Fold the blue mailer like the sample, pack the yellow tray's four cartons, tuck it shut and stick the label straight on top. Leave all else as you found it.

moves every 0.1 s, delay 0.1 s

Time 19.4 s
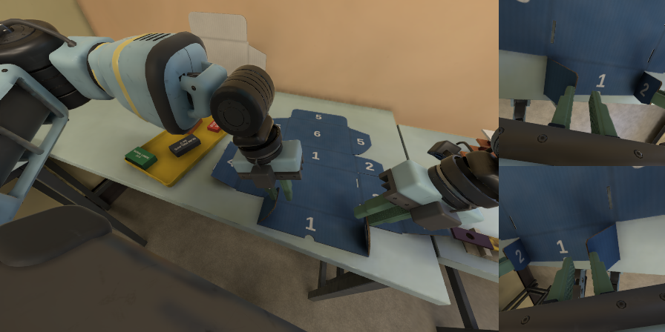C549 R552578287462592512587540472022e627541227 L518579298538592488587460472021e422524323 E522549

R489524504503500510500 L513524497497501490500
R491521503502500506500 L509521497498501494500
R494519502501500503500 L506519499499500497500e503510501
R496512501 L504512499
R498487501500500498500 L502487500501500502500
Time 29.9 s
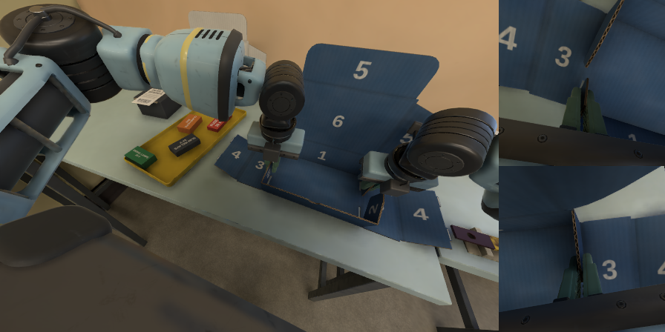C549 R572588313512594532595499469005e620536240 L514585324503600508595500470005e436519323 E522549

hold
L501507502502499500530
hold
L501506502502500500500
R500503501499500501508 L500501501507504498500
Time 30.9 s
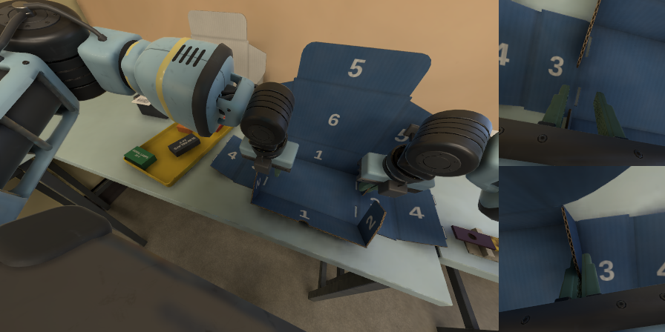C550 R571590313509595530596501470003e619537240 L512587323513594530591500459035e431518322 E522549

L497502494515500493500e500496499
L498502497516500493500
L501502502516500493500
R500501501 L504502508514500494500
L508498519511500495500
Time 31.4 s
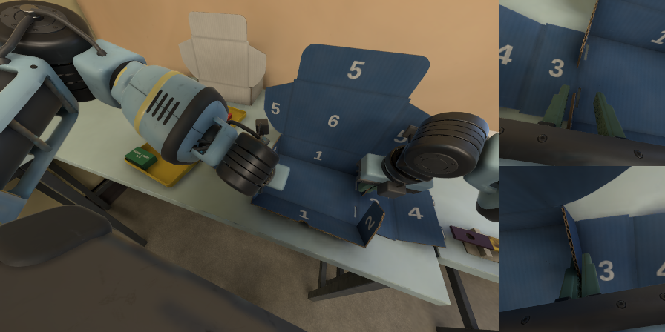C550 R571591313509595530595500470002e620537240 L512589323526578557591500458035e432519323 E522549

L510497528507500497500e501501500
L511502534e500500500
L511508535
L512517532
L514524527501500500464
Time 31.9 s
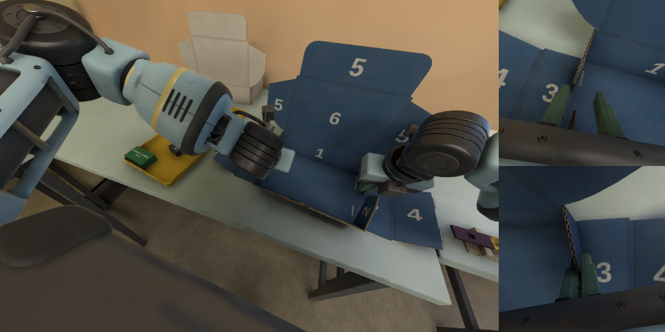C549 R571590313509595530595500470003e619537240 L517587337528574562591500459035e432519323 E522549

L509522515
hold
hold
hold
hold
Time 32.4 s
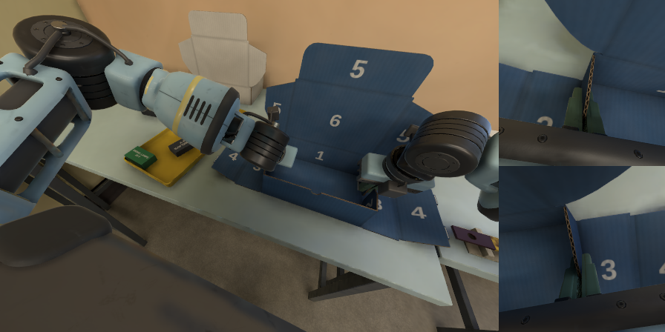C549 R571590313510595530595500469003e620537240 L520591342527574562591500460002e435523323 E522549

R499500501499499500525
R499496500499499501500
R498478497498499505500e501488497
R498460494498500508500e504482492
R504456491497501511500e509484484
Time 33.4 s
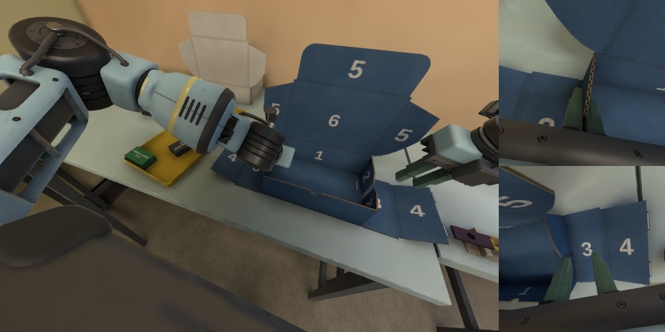C549 R587573304482596522591525468028e628534222 L519592342529574561591499458002e432523324 E522549

R544512484496501512500e510509470
R542519484497501512500e508509472
R536528486497501511500
R529534487497500509500
R517523492
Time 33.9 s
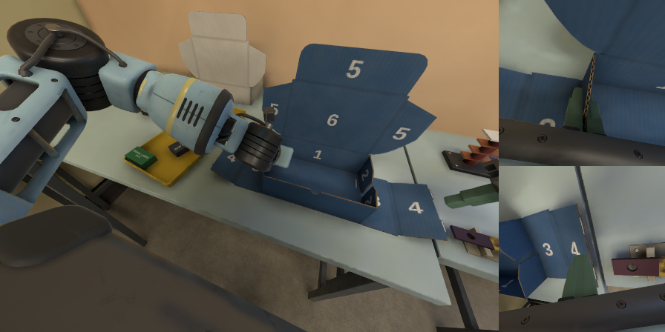C549 R606582296463591517584540465000e632539211 L519592342529573561591499458002e432523324 E522549

R506508498
R499500501500501500500
hold
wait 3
R500501501
R500501502
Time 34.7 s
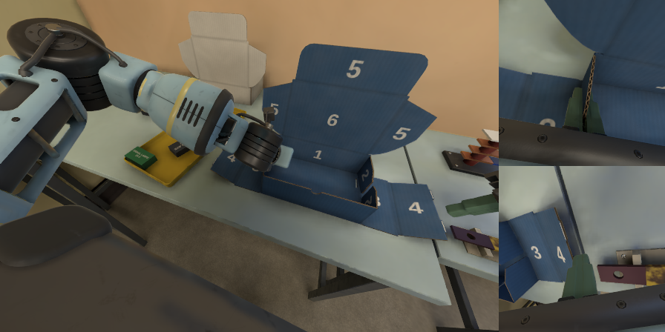C549 R609586295461591517583542464000e632542208 L519592342529573561591499458002e432523324 E522549

hold
hold
hold
R501512508500497500500
R501523515500496500500
R497518514501497502500
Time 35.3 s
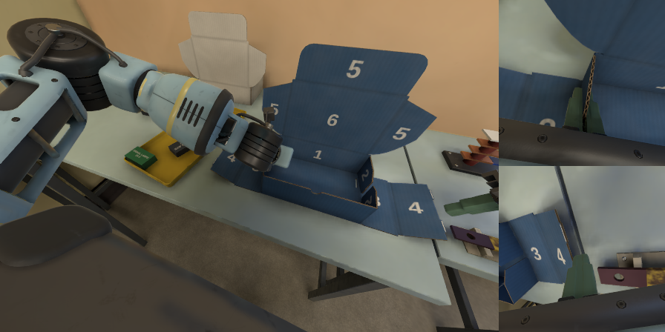C549 R609588296461591516584542466000e632543210 L519592343529573561591499458002e432523324 E522549

R493504508502499505514
R490489505503500507500
R488481504502500507530
R484478504503500507500
R480479504503500508520e501494498
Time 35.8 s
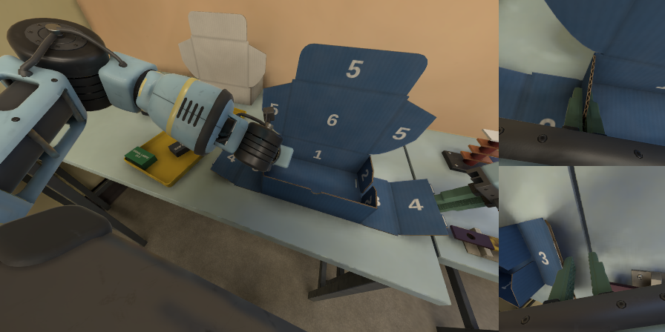C549 R604587301451585518580552470030e631545213 L519592342529573561591499458002e432523324 E522549

R475481504503500508500e500497501
R469482505502500507518e499499503
R463485506502500505500e499497505
R460488507501500503506
R459493510
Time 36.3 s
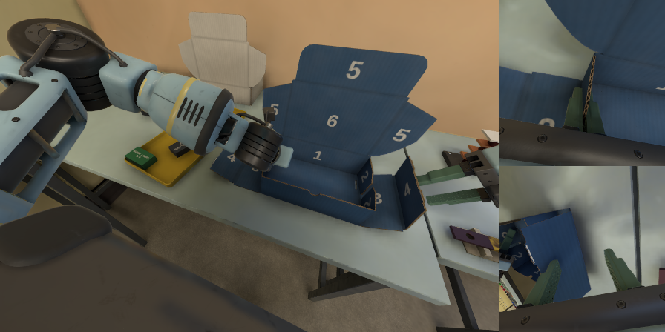C549 R588577303442578523573562472067e631543215 L519592342529574561591499457002e432523324 E522549

R460497514500499500496 L499505502502499500500
R462502514500499499500
R466506513499500498493
R472508511497500493500
R479508508496500488500e488488527
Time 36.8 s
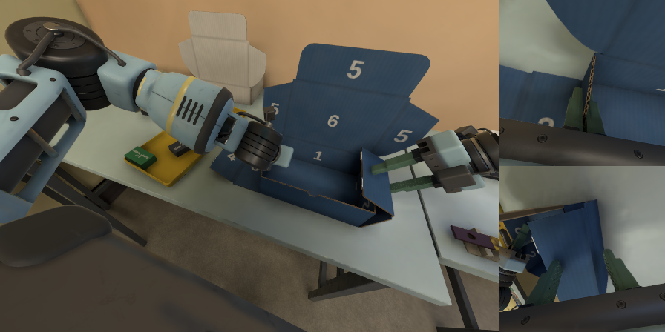C549 R568577310443579522574561471059e626542228 L519592342529574561590499457002e432523324 E522549

R487509505494499485500e487484526
R494509503493499483497
R499511502495500482500
R500514502497500481495
R502517502499501481500
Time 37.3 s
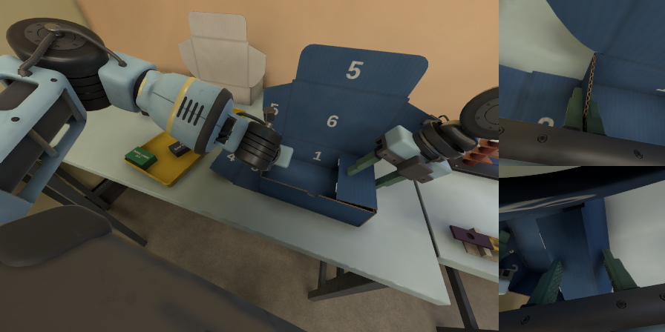C549 R563580312466593514587537467056e621536238 L519592342529574561591499458002e432523324 E522549

R503520503502501482492
R505519503505501482500
R505520503507501482490
R508514503509502484500e497493503
R508513503511502487490
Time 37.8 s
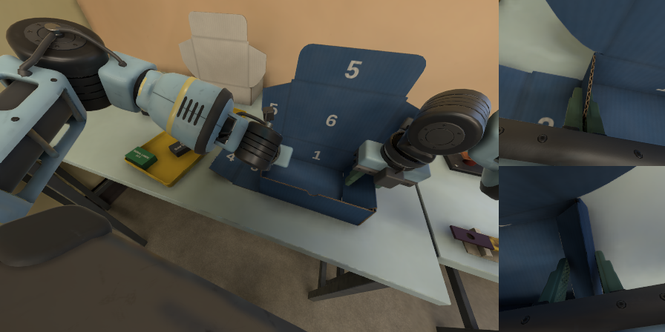C549 R565587313500598521594507465034e617532244 L518592343528574561591499459002e432523324 E522549

R512508502513501490492
R514507501513501492497
R517505500511501494500
R517504498508501495500
R516506498505501496500
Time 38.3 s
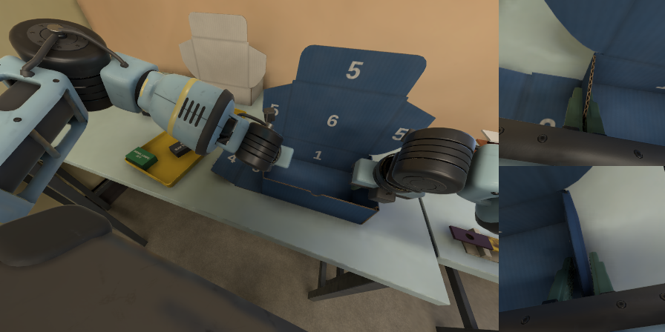C550 R570591313518589542593499464023e619532240 L519592342529574561591499458002e433523324 E522549

R514510497
R510515498
R509521498
R509521498
R508517498
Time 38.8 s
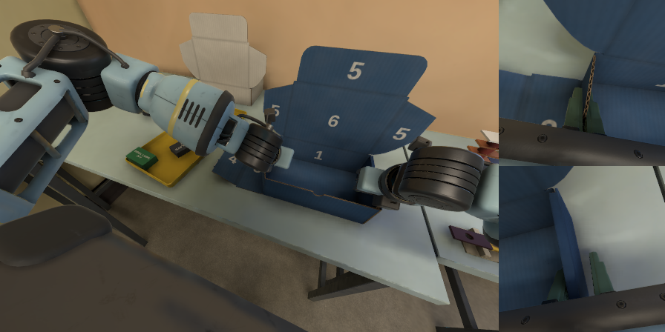C549 R573593313519586547593499464023e622535238 L519593342530574561590499457002e433524324 E522549

R503511500e497500505
R498506502
R497504503
hold
hold
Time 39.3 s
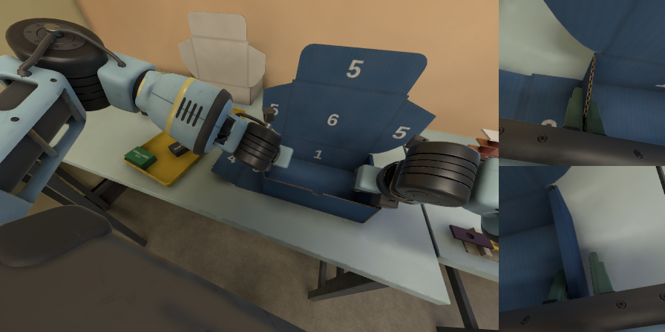C549 R571592313519587545593498464022e620533239 L519592342530574561590499457002e432523324 E522549

hold
L499504502501499501526
L499500501500499500500
L498481497494500500500e493484496
L496460493487501499500e481474493
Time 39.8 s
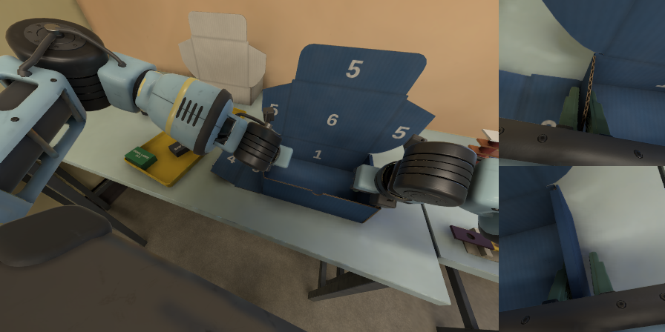C549 R571592313519587545593498464022e620533239 L518592342529574561591499458018e432523324 E522549

L489455492483501498500e469475491
L480465495482502497500
L466483500481503497500
L454496505480503497500
L447504507480502498500
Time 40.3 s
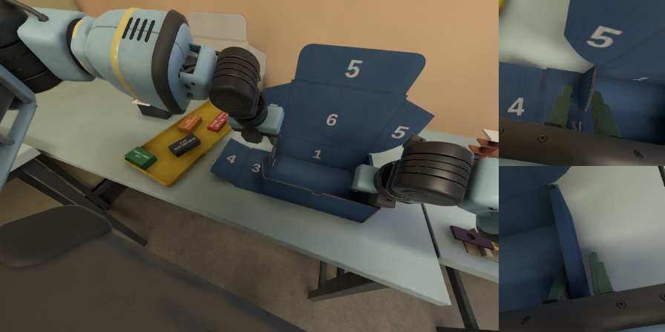C550 R571592313520587545593498463022e619533240 L506574340534588532588481457028e408517318 E522549

L447505507480502498472e454515484
L449509506480503498500
L452516507481503498500
L458528507481502498500
L466535507483502498500
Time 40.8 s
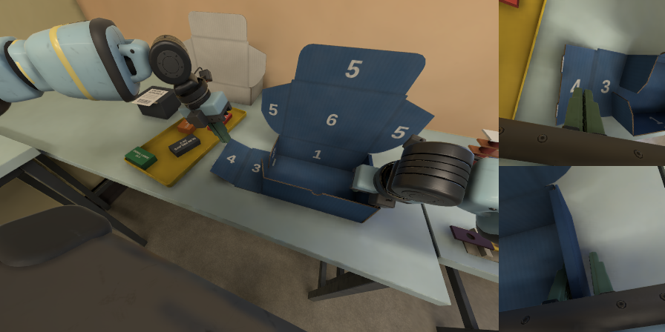C550 R571592313520587545593498463022e620533240 L481578344538592501586465463000e390525311 E522549

L480525505490501499500
hold
hold
hold
L500501500
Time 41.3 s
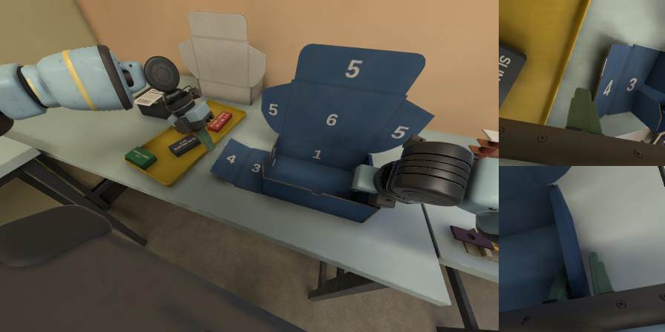C550 R571592313520587545593498463022e619533240 L472587346540590485585457468000e386531310 E522549

hold
hold
L500501501
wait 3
L506513496500499500500
L512523493499498500500e505503504
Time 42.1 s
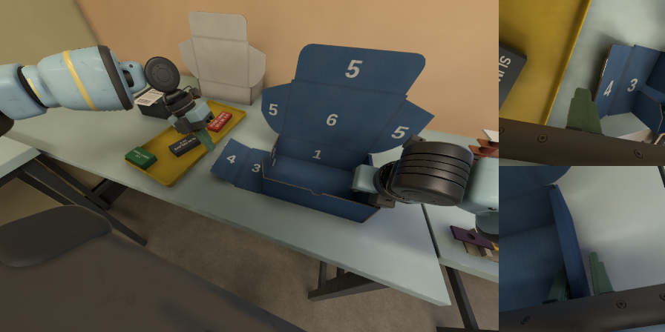C550 R571592313520587545593497463022e619533240 L472588346540591486585458468000e387532310 E522549

L513517493499499497500
L512502496499499495514
L511490497498500494500
L512481496497500493524
L515478495497500492500
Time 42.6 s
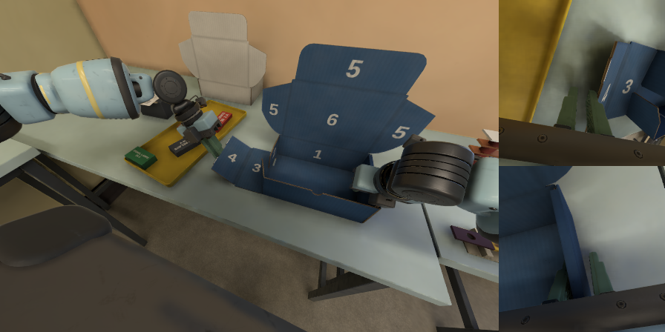C550 R571592313520587545593498463022e620533240 L479591343546587484582451471021e388533311 E522549

L519478493497500492520
L524481491497500492500
L529483490498500493517e508496505
L534485488499500495500e514493508
L537487487499500497507e520492511
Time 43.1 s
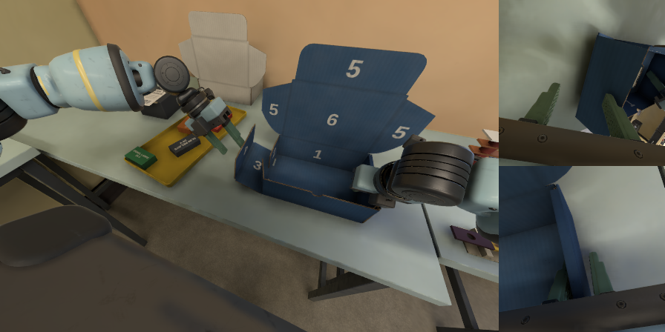C550 R571592313520587545593498463022e620533240 L491580338558579480574439474061e390532312 E522549

L539493486e526494513
L540498486500500500495e528494513
L538502487e530494512
L534505489501501503492
L528507491503500507500
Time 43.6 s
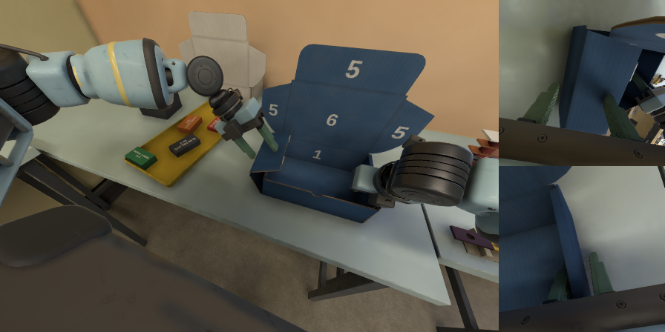C550 R571592313520587545593497463022e619533240 L511578330559578479574438474059e403528319 E522549

L521508494504500511500
L513508496505500515500
L507508498506500517497
L503510501508500517500e532479500
L501513502510500516495e531479498
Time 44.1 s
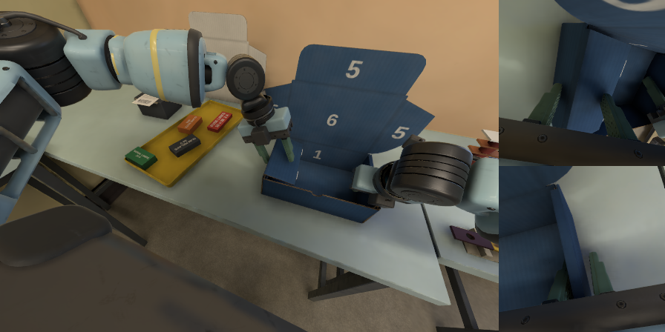C549 R571592313520587545593497463022e619533240 L519581328538592487586460469056e421521322 E522549

L500515503512499515500
L499517504513499513495
L498516505515498511500
L497515506517498509488
L496511506518498505500
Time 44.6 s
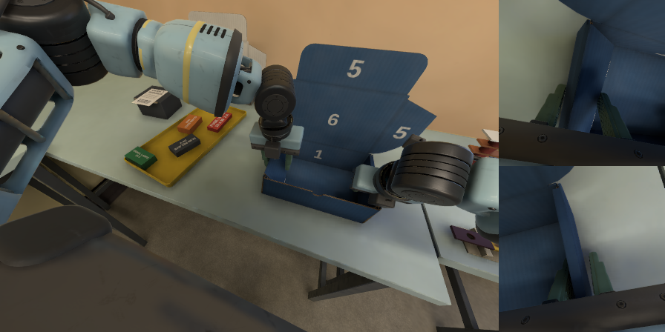C549 R571592313520587545593497463022e619533240 L518590330513598515594493465034e438510320 E522549

L495509507518498502492e509494497
L491507509517498500500e499502501
L490505509515499498497e492509504
L488503510513499497500
L487502509510499498500
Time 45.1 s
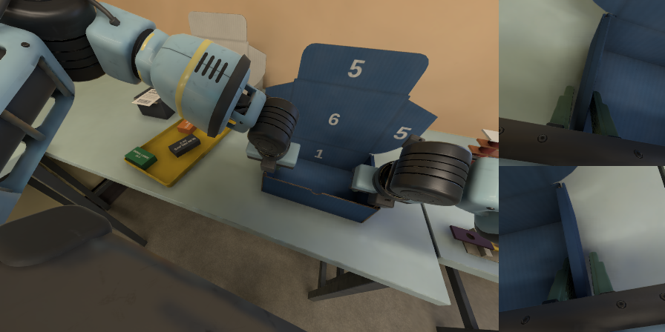C550 R571592313520587545593497463022e619533240 L515592332513590542594501467024e439510319 E522549

L489504507506499500500
L491508506
L493515505
L494520505
L494520504
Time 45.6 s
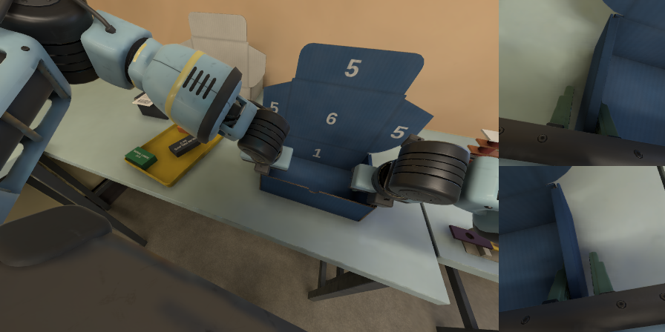C549 R571592313521587545593497463022e619533241 L513594334515587548594502467024e437511321 E522549

L495516504
L502507502501500500500
L509498500501501498500e505498499
L510496500e506495498
L506498500e505498499
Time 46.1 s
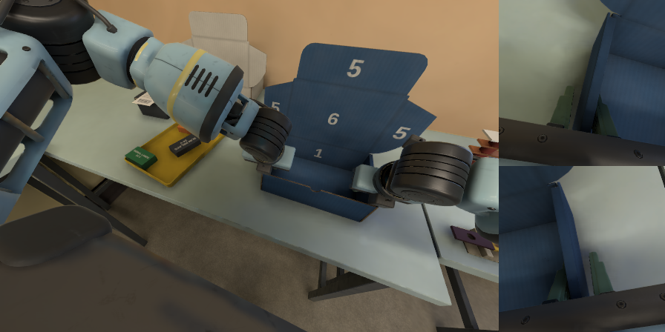C550 R571592313520587545593497463022e620533240 L515592333517587546594500466024e437511320 E522549

hold
hold
hold
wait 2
L500499501
hold
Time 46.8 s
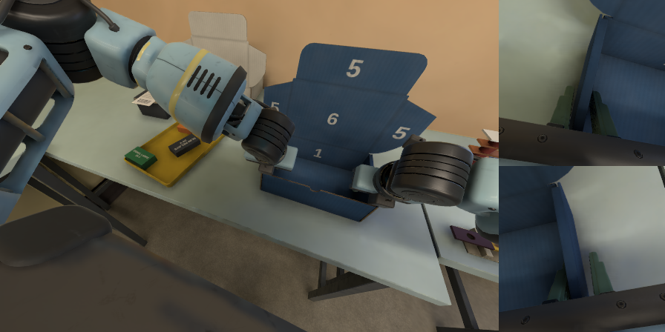C550 R571592313520587545593498463022e619533240 L516592333517586547594500466024e438510320 E522549

hold
hold
R499500505501501501500 L502501505500502500500
R496496509502501502497 L503501510500504500497
R497495507 L501500508
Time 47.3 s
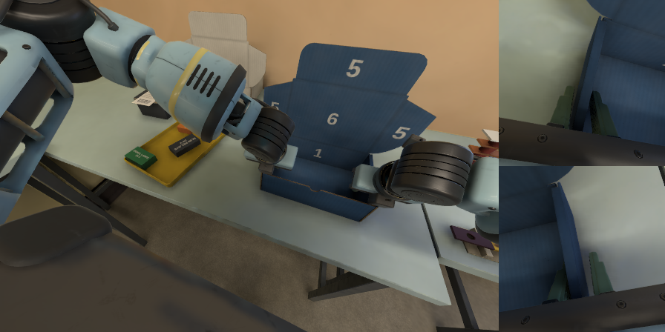C549 R570592313519587545593499463022e619533240 L516592334517586547594500465024e438510320 E522549

R499497504500500500497 L499499505
R496498514 L495499514500501500497
R492500528500500500497 L491500527
R489501536 L489501535499500500497e487503501
R490500534500500500497 L489500534
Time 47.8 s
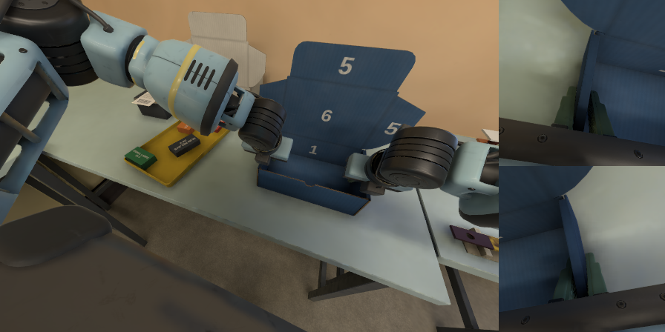C549 R568590321519587546593500463013e615533245 L514592342519586547593500462018e434512321 E522549

R494500520 L494499520500500500497
R498500506501500500497
L501499499501500500497
hold
hold
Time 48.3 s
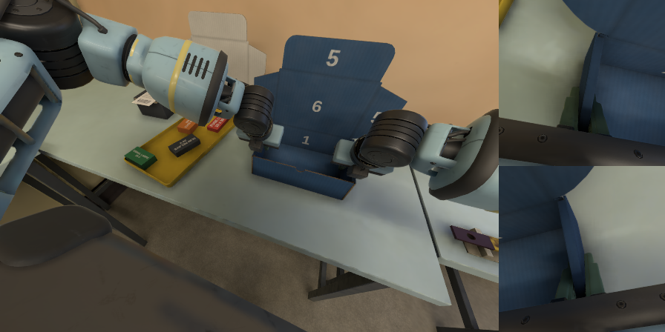C550 R565590330518587547593500463009e610534251 L511592352518587546593500463009e430513321 E522549

R500500500500501500517 L501499498500500500517
R500496499e498493501 L501495497
R499478496 L500477494e492495498
R498459494500500500514 L496458491500501500537e483490495
R499451491500497500500 L486451491498502501500e475486492
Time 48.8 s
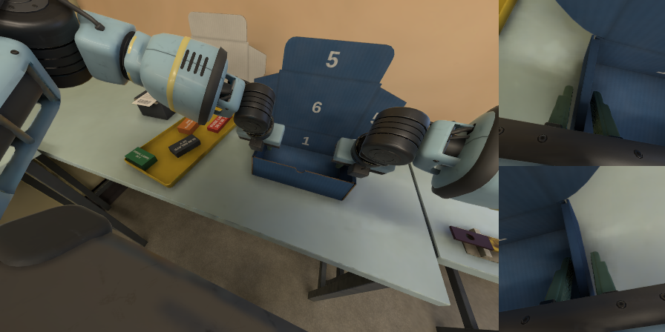C550 R565587330518587547593501463026e610531251 L512588350518587546593500463026e429512320 E522549

R501450491500493500500 L476456494495504503500e468493493
R506457490500487500500 L458475501491507505500e457505493
R511466490501480501500 L442493508488510508500e450511491
R513471489501477501500 L435501510486511509500e451512488
R514473489502476501500 L435501509486512509500e458512487
